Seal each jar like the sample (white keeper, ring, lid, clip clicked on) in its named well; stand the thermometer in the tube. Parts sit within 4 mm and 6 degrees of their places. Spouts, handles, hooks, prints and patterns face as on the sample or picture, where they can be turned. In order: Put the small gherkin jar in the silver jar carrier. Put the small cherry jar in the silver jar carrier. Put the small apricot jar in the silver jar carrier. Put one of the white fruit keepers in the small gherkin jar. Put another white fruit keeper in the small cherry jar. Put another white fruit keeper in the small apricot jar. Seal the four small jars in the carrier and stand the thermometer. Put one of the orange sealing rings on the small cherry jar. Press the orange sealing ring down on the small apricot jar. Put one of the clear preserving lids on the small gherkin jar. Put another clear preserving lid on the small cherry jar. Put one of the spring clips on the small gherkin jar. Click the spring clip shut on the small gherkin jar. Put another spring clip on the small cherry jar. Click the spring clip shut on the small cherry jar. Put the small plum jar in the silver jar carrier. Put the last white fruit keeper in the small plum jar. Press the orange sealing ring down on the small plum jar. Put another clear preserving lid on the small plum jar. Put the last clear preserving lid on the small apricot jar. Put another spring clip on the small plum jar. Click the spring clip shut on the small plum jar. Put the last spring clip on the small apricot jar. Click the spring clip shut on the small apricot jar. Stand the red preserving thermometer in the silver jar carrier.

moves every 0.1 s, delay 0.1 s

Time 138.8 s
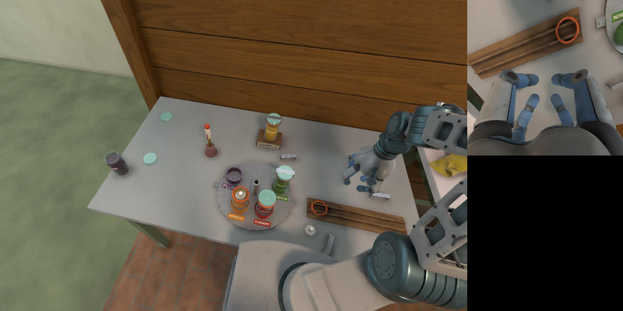C556 R607661336500600500486500599040t500470658i530500657m500529658r470500658e592550282

R520505497500519500500
R520505497500519500500
R519506498500520500500
R519506498500519500500
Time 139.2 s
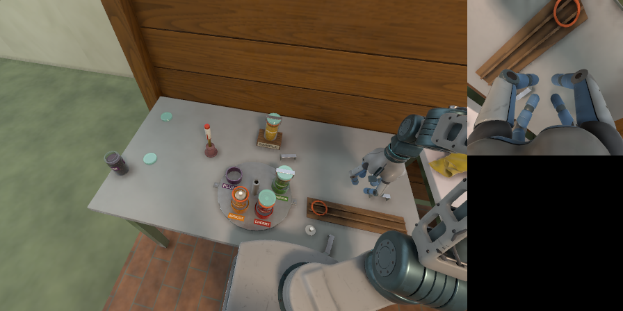C556 R615663335499600500515500599040t500470658i530500657m500529658r470500658e595551284

R520505498500519499500
R520506497500519499500
R519507498500519500500
R520507498500519500500
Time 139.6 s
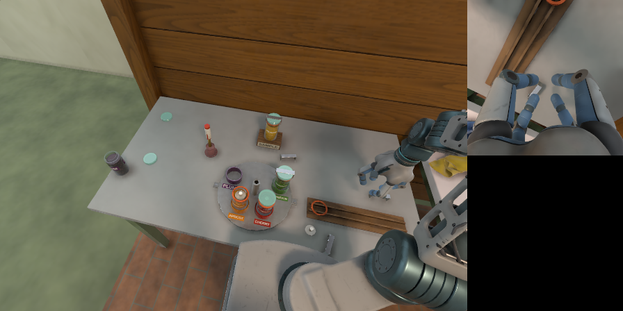C556 R624666334500600500542500591040t500470658i530500657m500529658r470500658e599553286

R520507498500520499500
R518508497500520499500
R518509498501519500500
R518510498501519500500
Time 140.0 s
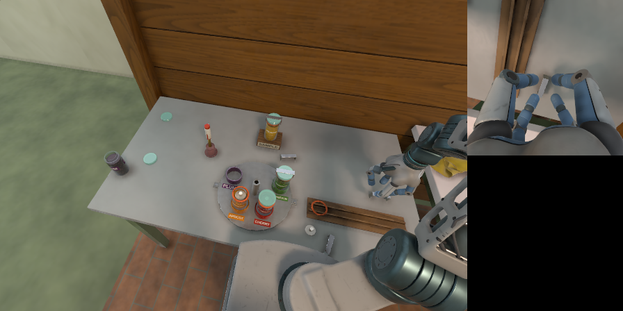C556 R632670333500600500566500575040t500470658i530500657m500529658r470500658e604555289

R516512498500518500500
R512514499500515500500
R508513499500511499500
R504508499500506499500
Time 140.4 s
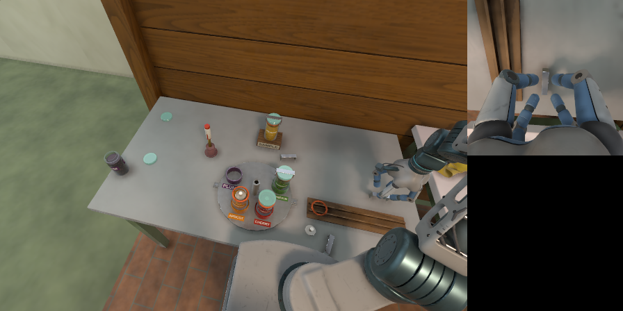C556 R637674333500600500580500559040t500470658i530500657m500529658r470500658e607557291

hold
hold
hold
R500504499t500505500i495500500m500494500r506500500
R501509499
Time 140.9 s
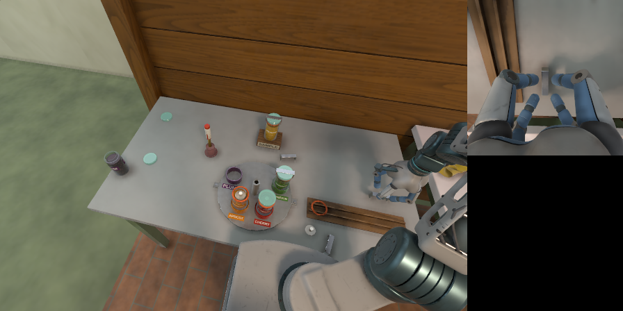C556 R637676333500600500582500557038t500471658i529500657m500528658r471500658e608558293

R501512499t500505500i495500500m500494500r506500500
R501511500t500505500i495500500m500494500r506500500
R500507500t500505500i495500500m500494500r506500500
Rt500505500i495500500m500494500r506500500
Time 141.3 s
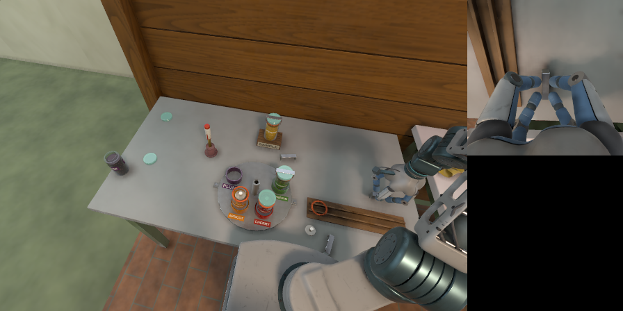C556 R638681332500600500582500557024t500478658i523500658m500521658r479500658e610560295

Rt500505500i495500500m500499500r503500500
Rt500500499i495500500r501500499
Rt500503498i496500498m500494497r506500497
Rt500505497i493500496m500489495r511500495
Rr510500496
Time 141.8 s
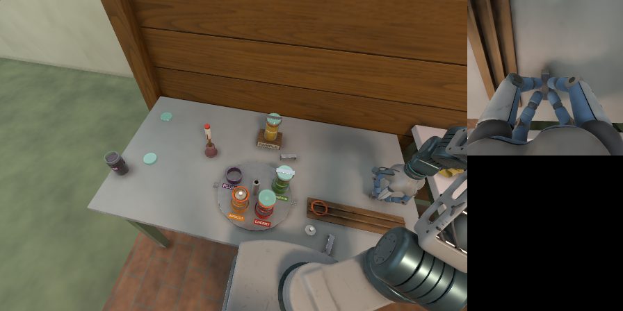C556 R638681332500600500582500557017t500482657i519500657m500518657r481500657e610560295

R499499500i493500497
R495493500t500503499i494500497m500493497r508500496
R488485499t500504498i494500497m500492496r508500496
R474479497i493500496m500491496r509500495e481486484
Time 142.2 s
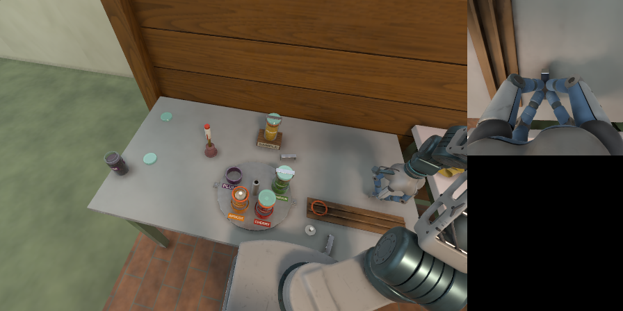C556 R635678332500600500582500557012t500484656i516500656m500515656r484500656e607558293

R462478496500501500500t500505498i492500496m500490495r510500495e475484481
R455480495t500506497i491500495m500489494r512500494
R451482495i490500495m500488494
R449482494r513500494
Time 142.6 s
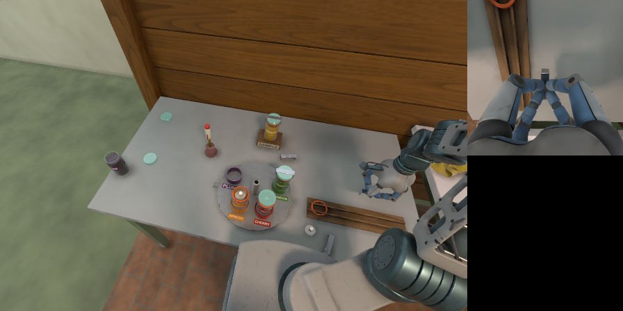C556 R618669330501600501583499556012t500484656i515500655m500515656r485500656e596551285

R449482494t500506497r513500493
R450483494499501501500e482494476
R450484495e490497475
R450484494e494498476
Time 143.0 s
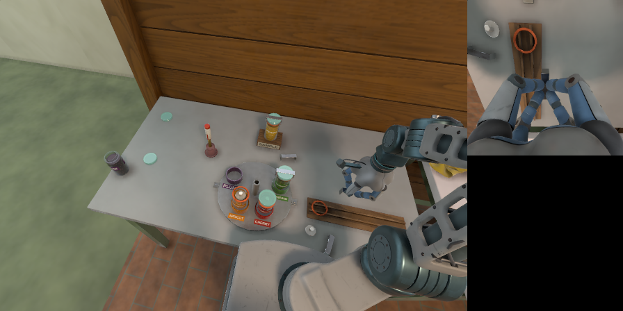C556 R596661327501600500583499555012t500484656i515500655m500515656r485500656e588548274

R450483494500500501500e496498479
R450483495e498499484
R449483495500501501500
R449483495
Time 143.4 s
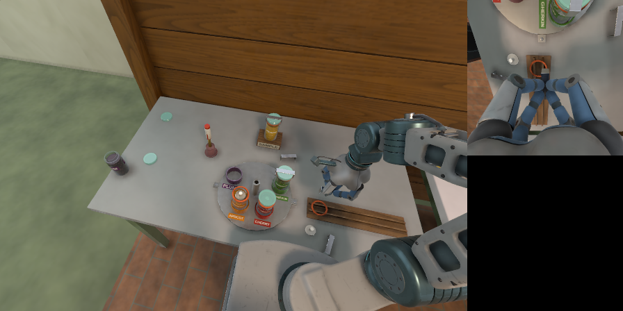C556 R575654325501600501584499555012t500484656i515500655m500515656r485500656e586548267

R449483495
R450483495
R450483495
R449484495499501501500
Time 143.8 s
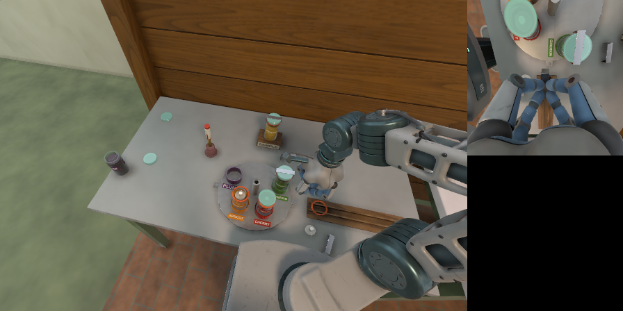C556 R556648322501600501584499554012t500484656i515500655m500515656r485500656e586548266

R449486494
R450491494
R453497495
R466507497
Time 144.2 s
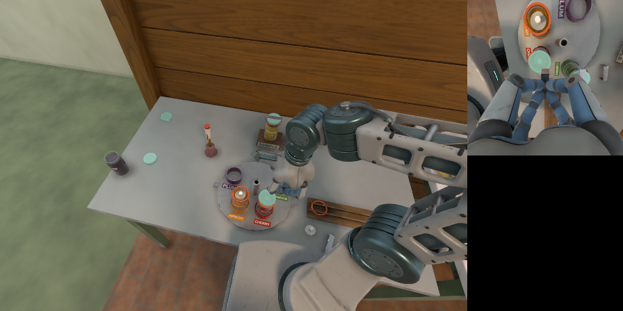C556 R533643319500600500584500554012t500484656i515500655m500515656r485500656e581548276

R480514498
R493511499
R498504500
hold
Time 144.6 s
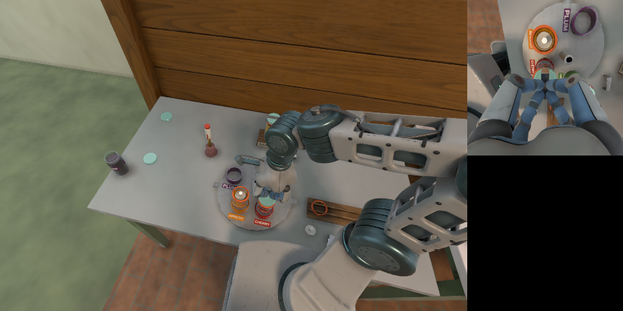C556 R527647319500600500584500554012t500484656i515500655m500515656r485500656e577548280

hold
R505502498502501508500
R509504497504502514500
R509505497503501511500
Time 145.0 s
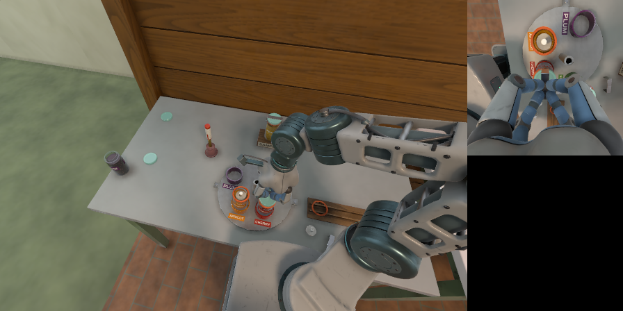C556 R529648318490599503585507552012t500484656i515500655m500515656r485500656e582548275

R504505499
R498504501
R496502501
R495503501499500494500
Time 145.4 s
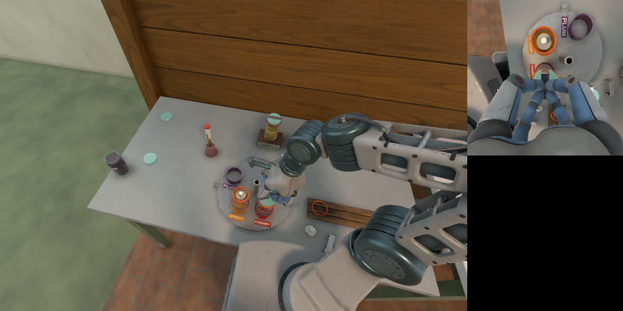C556 R529649318486599503584510553012t500484656i515500655m500515656r485500656e582548274

R494505501497500489500
R495506501497500490500
R499507499499500494500
R501509499
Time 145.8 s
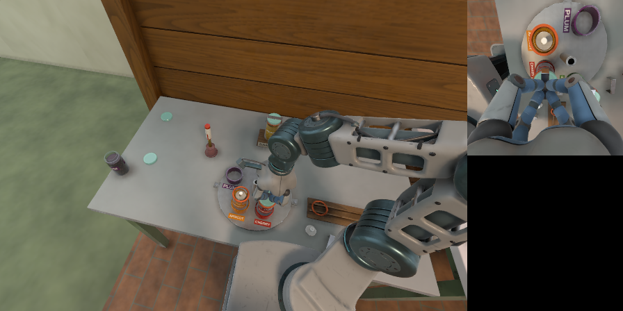C556 R528652318499600500585501552012t500484656i515500655m500515656r485500656e576548281

R500511499500500499500
R500507500
hold
hold
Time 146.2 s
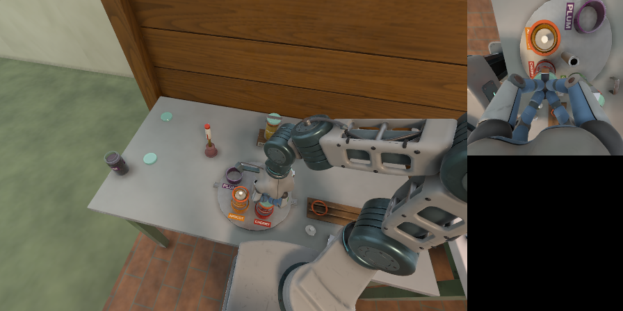C556 R528655318500600500585500552012t500485656i515500655m500515656r485500656e574548282

R500501500
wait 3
Rt500503498i493500496m500492495r508500495
Rt500497501i501500500m500501499r500500499
Rt500493502i507500502m500508501r493500501
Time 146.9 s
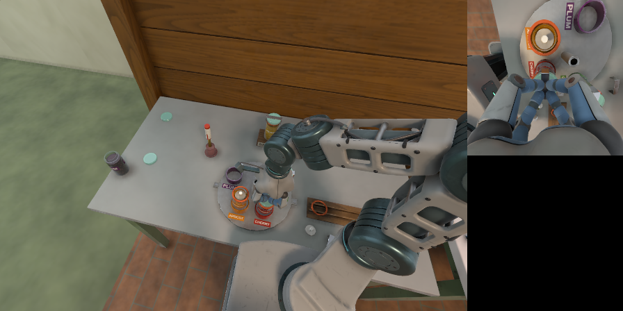C556 R528655318500600500585500552012t500484655i516500655m500515656r484500656e574548282

Rt500492502i508500502m500509502r492500502
Rt500492502i509500502m500509502r491500502
R500500500t500494501m500505501
R500497500i504500501m500503501r496500501
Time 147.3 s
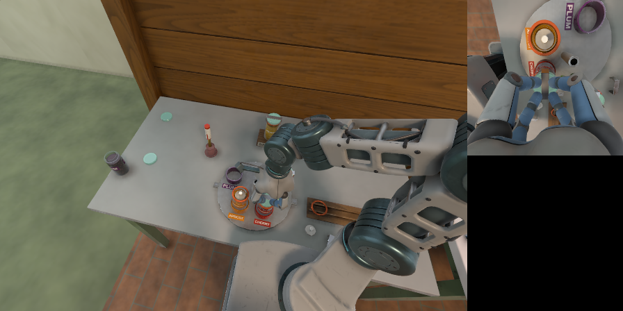C556 R528655318500600500585500552029t500476657i524500657m500524657r477500657e574548282

R500493500t500497501
R500494500t500502499i497500499m500497499r503500499
Rt500507497i491500496m500491496r509500496
Rt500502499i497500499m500497499r503500499
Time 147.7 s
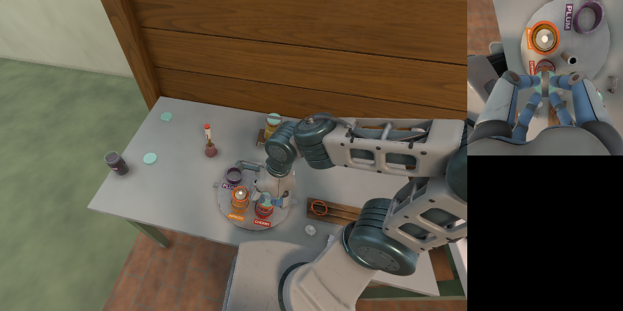C556 R528653318500600500585500552026t500477657i522500656m500522656r478500656e575548281

Rt500504499i494500498m500494498r506500498
Rt500506498i491500496m500491496r509500496
Rt500498501i504500502m500504502r496500502
Rt500496502
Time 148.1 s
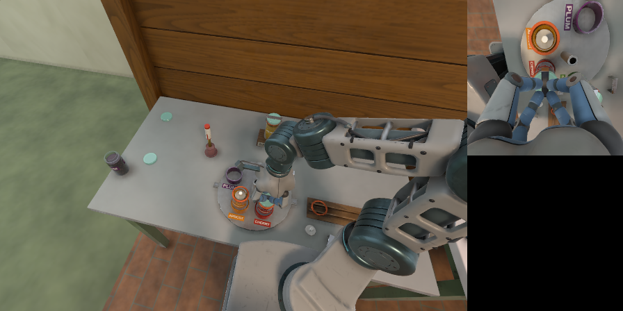C556 R528653318500600500585500552014t500482655i515500654m500515654r485500654e575548281

hold
hold
hold
hold
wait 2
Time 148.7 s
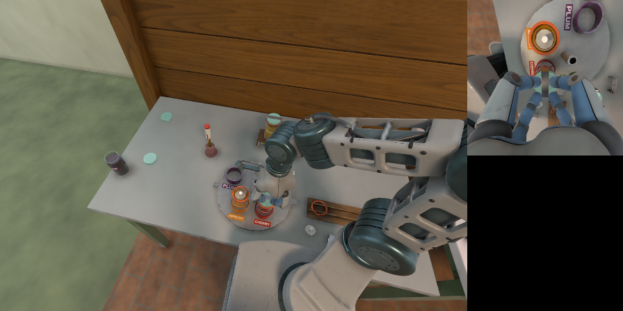C556 R528653318500600500585500552027t500477657i523500657m500523657r477500657e575548281

hold
hold
R500499500t500505500i495500500m500495500r505500500
R499498500
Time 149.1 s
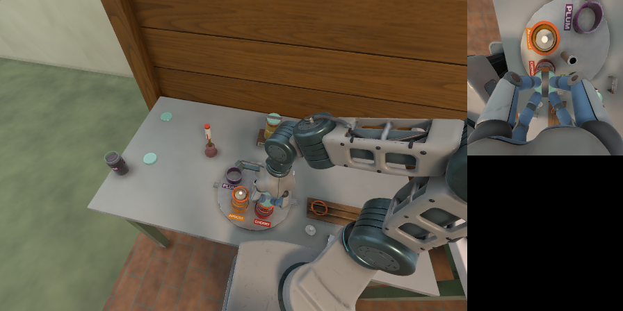C556 R528653318500600500585500552026t500478657i523500658m500522658r478500658e575548281

Rt500505500i495500500m500495500r505500500
Rt500505500i495500500m500495500r505500500
Rt500505500i495500500m500495500r505500500
Rt500505500i495500500m500495500r505500500
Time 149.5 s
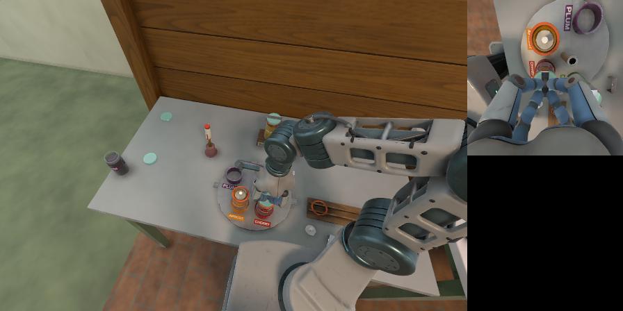C556 R527652318500600500585500552012t500485657i516500658m500516658r484500658e575548281

Rt500505500i495500500m500495500r505500500
Rt500505500i495500500m500495500r505500500
R500504500t500505500i495500500m500495500r506500500
R500507500t500506499i494500499m500494499r506500499
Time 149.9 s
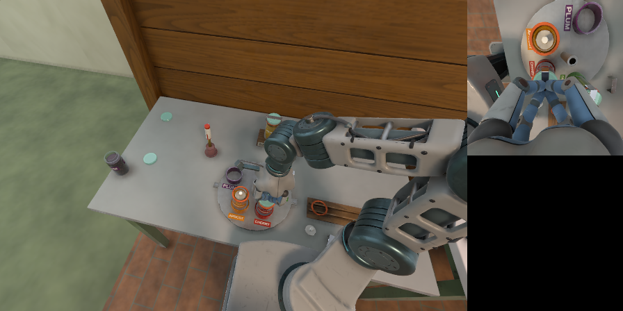C556 R527653318500600500585500552004t500489658i512500658m500512658r488500658e575548281

R500509501t500503498i496500498m500496498r504500498
R500511500t500507496i490500495m500490495r510500495
R500513500t500511495i484500492m500485492r516500492
R501514500t500513494i481500490m500481490r520500490
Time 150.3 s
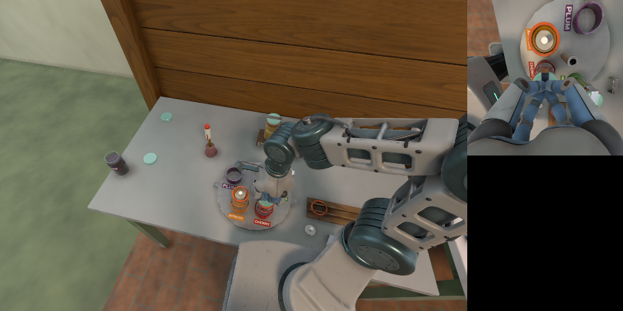C555 R527654319500600500585500552000t500491658i511500658m500510658r489500658e574548283

R501514501r519500490
Rt500512493m500483490
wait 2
R500511501
R500508502
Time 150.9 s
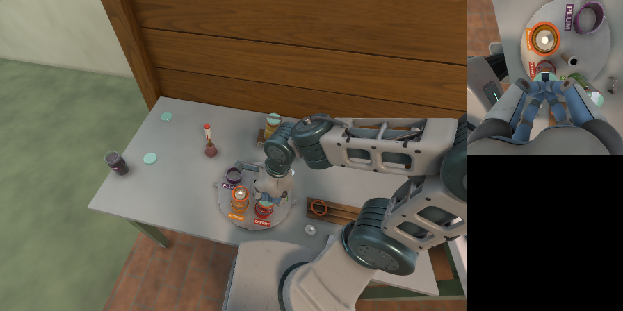C555 R527654319500600500585500552000t500491658i511500658m500509658r489500658e574548283

R501506502
R501503502
R501500501
R501498501
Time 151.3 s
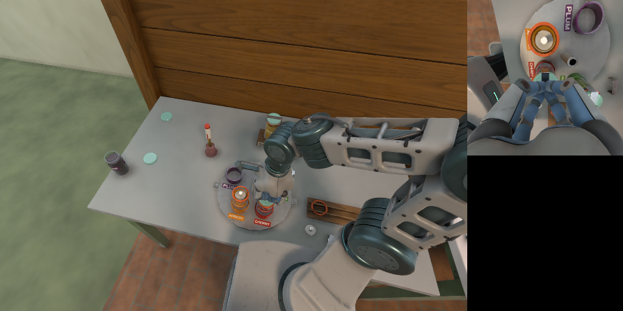C556 R527654319500600500585500552000t500491658i511500658m500509658r489500658e574548282

R500495500
R500493500
R500495500
hold
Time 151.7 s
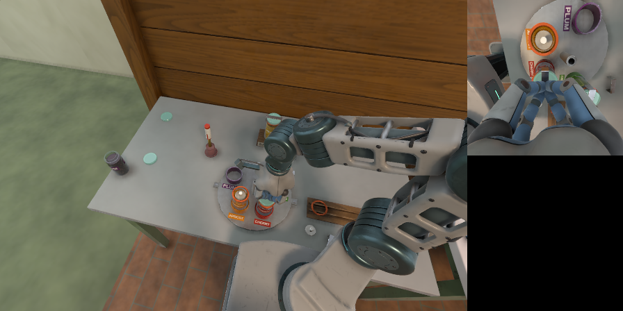C556 R527652319500600500585500552000t500491658i511500658m500509658r489500658e575548281

Rt500509495i486500492m500487492r515500492
Rt500504498i494500497m500495497r507500497
hold
Rt500504498r507500497
Rr507500496
hold
hold
Ri494500497
Rt500504498r506500497
Rm500494497
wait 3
Rt500503498
hold
Ri495500497
hold
Rm500495497
Rt500503498
hold
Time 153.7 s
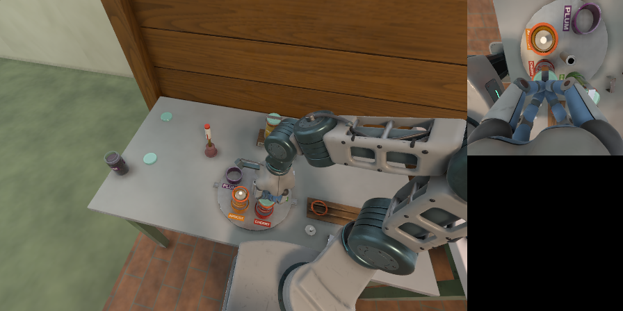C556 R527652319500600500585500552002t500490658i512500658m500511658r488500658e575548281

hold
Ri495500497r505500497
R500498500
R500491500
R500482500
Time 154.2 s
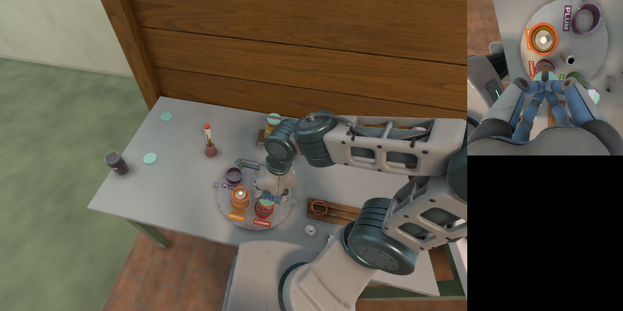C556 R527651319500600500585500552002t500490658i512500658m500510658r488500658e576548281

R500473500
R500469500
R500473500
R500481500r505500497
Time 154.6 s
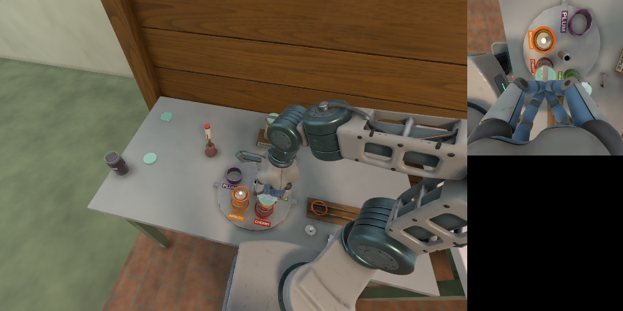C556 R527640319500600500585500552002t500490658i512500658m500510658r488500658e581548277

R500491500
hold
hold
Rt500498500i502500500m500501500r498500500 B499500502
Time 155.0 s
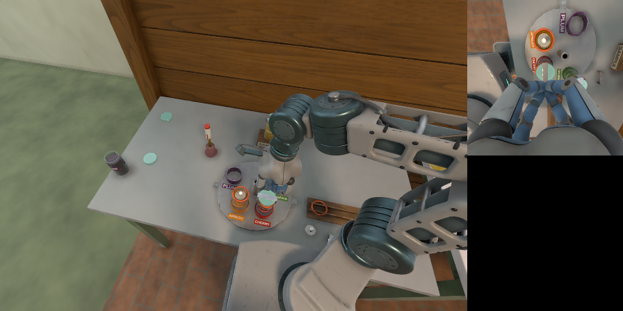C556 R527636319500600500585500552002t500490657i512500658m500510658r488500658e581548277

Rt500501500i498500500m500497500r502500500 B492500509
B481500522
R498498498 B469499536
Rt500503499i496500499r504500499 B459498549
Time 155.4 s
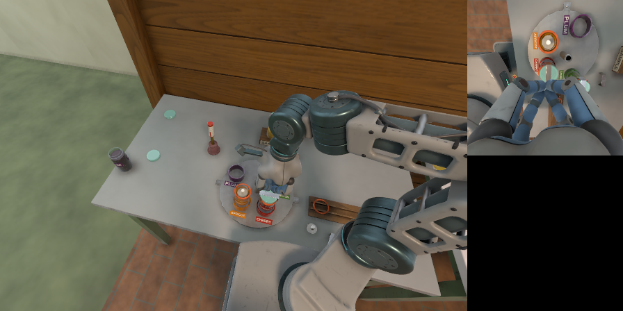C556 R527636319500600500585500552003t500489658i513500659m500511659r487500659e580548275

Rt500501498i496500497m500495497r503500497 B451497558
Rt500502498i495500496m500494496r505500496 B444497565
R500500499t500502498m500494496 B439496569
B436496573
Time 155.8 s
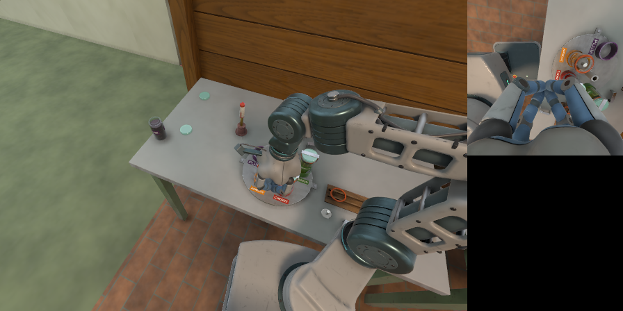C556 R527636319500600500585500552002t500489657i512500658m500510658r488500657e579548274

Rr504500498 B436496573
B438496570
B442496566
B448497558
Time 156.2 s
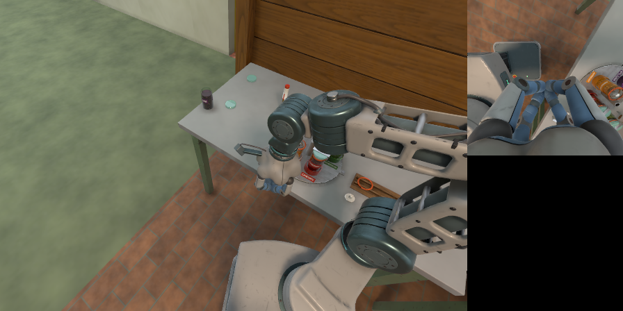C556 R527636319500600500585500552002t500489657i512500657m500510658r488500657e581548277

B457498547
Ri496500498 B467498536
B478499525
R501500501 B489499511
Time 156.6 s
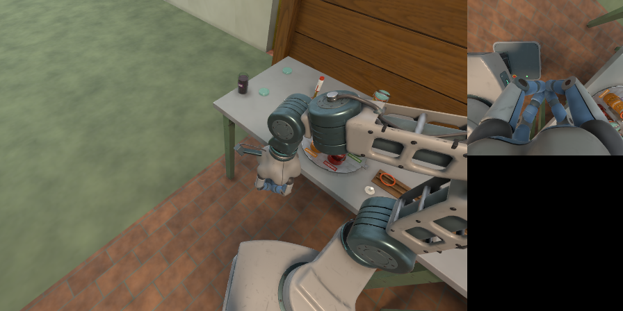C556 R527636319500600500585500552002t500489657i512500657m500510658r488500657e581548277

R502501501 B500499505
B510499511
B520500523
R499500501m500495497 B528500536
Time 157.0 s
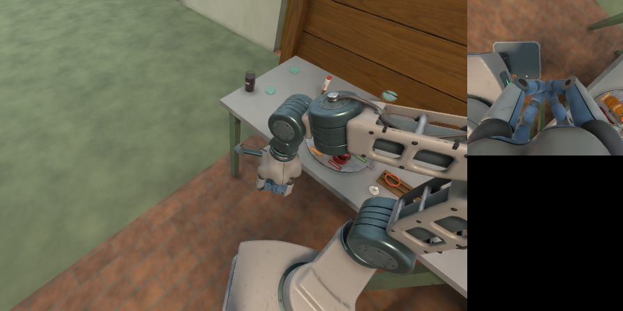C556 R527636319500600500585500552002t500489657i512500657m500510658r488500657e581548279

B536501546
B543502554
B550503561
B556503565
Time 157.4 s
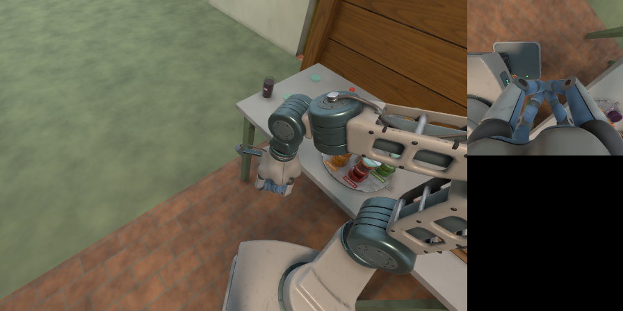C556 R527636319500600500585500552002t500489657i512500657m500510657r488500657e581548281

R499500501 B561504570
B565505575
B567505578
B568505578
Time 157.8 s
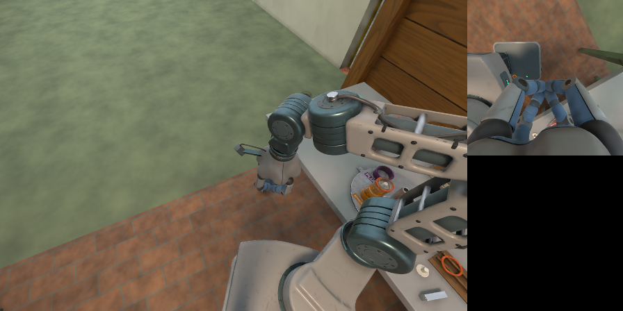C556 R527636319500600500585500552002t500489657i512500657m500510657r488500657e581548282

B568506579
Rt500503499 B568506577
B566505572
B562505567
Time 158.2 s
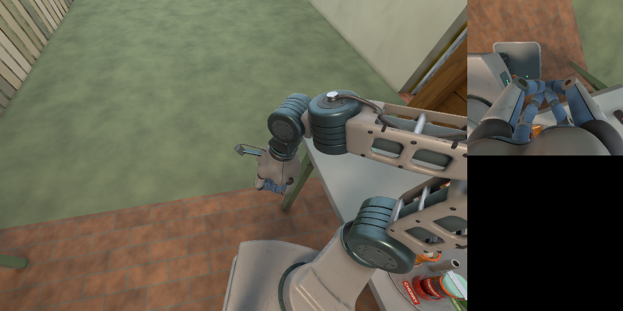C556 R527636319500600500585500552001t500490657i512500657m500510657r488500657e581548281

B558504564
B552504557
B546503549
Rr503500498 B538503541
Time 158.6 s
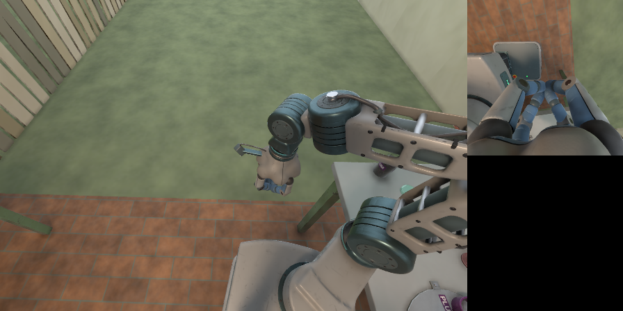C556 R527636319500600500585500552001t500490657i512500657m500510657r488500657e581548279

B530502532
R501499499 B522502523
B514501512
R501501499r504500498
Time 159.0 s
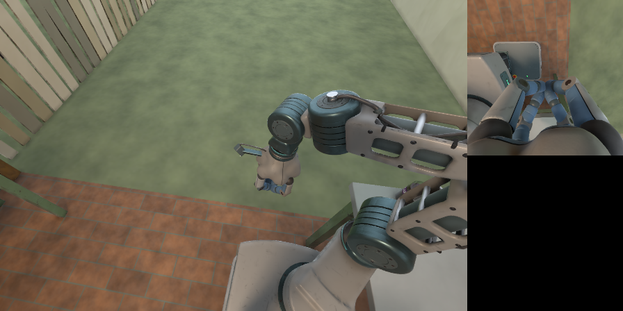C556 R527636319500600500585500552001t500490657i512500657m500510657r487500657e581548277

B500501497
R500500499 B500501492
B502501485
B503501477
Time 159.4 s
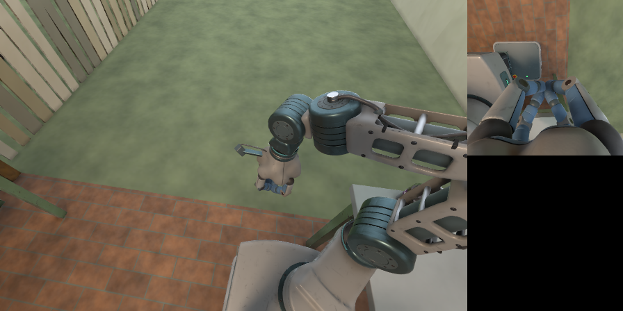C556 R527636319500600500585500552001t500490657i512500657m500510657r487500657e582548277

R500499500m500496498 B503501469
B504501462
Ri497500498 B505501456
R501500501 B506501450
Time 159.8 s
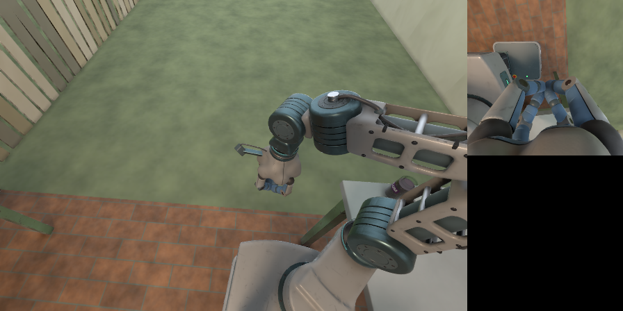C556 R527636319500600500585500552001t500490657i512500657m500510657r487500657e581548277

B506501444
Ri496500498 B507501439
B508501434
B508501429
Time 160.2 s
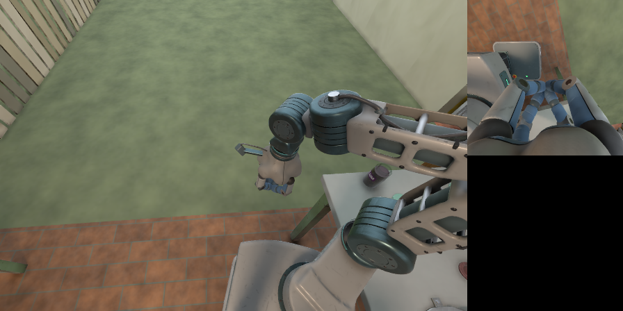C556 R528636319500600500585500552001t500490657i513500657m500510657r487500657e583548276

B508501423
B509501420
B510501417
B510500414
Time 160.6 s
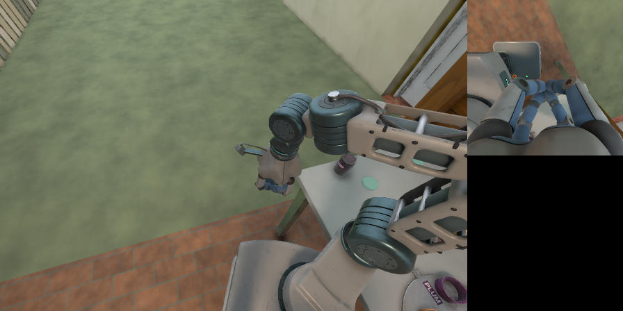C556 R528636319500600500585500552001t500490657i513500657m500510657r487500657e583548276

B510500412
B510500411
Rm500495498 B510500411
R501500500 B510500411
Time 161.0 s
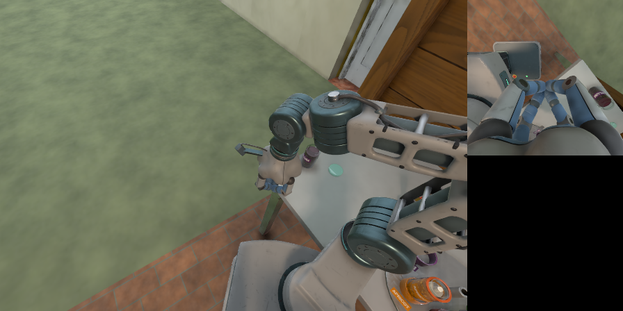C556 R528636319500600500585500552001t500490657i513500657m500510657r487500657e583548276

B510500412
B511500413
B511501415
B510501416
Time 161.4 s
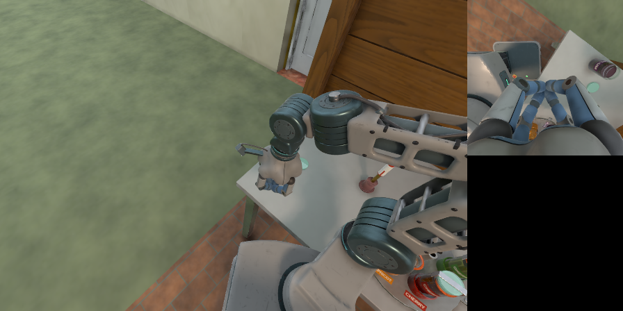C556 R528636319500600500585500552001t500490657i513500657m500510658r487500657e582548277

B509501419
B509501423
B509501428
R499500500 B509501433
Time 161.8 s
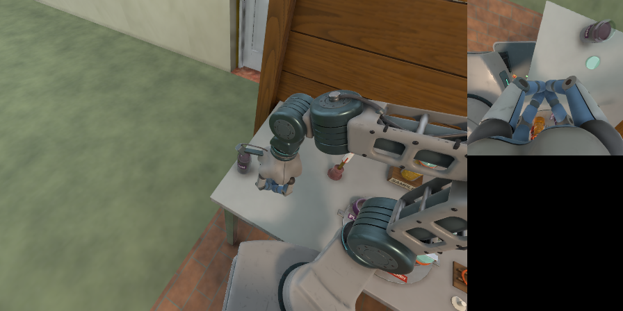C556 R528636319500600500585500552001t500490657i513500657m500510658r487500657e583548276

Rt500503499 B508501438
B507501444
B506501450
B506501457
